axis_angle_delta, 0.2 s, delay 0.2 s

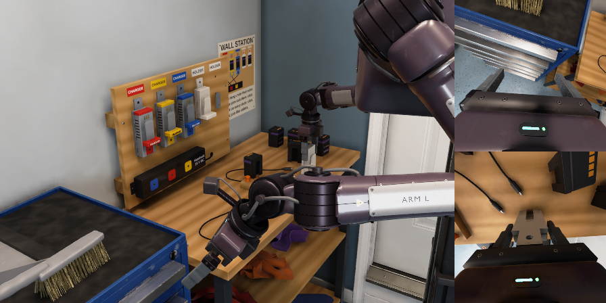R 332 -615 75, -1 0 -100, -25 -97 0, 71. L 364 302 219, 65 -1 -76, 0 -100 1, 110. Base. Camera 68 941 719, 33 -87 -37, -94 -34 -3

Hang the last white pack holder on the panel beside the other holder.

right position: 0.0 0.0 -0.2; rotation: -0.25 -0.97 0.00 16.9
left position: 0.0 0.0 0.0
base: 0.0 0.0 0.0
